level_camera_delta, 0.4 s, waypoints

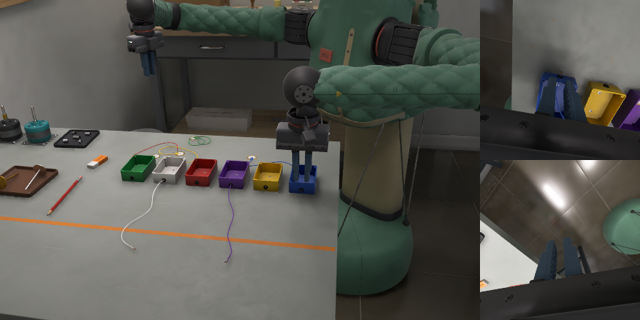R -312 424 1475, 0 100 -1, 66 0 75, 12. L 120 519 920, 0 100 0, -98 0 21, 13. Camera 569, -2 46 89, 100 4 0

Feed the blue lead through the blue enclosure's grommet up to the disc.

R500500500 L497523487500499500500
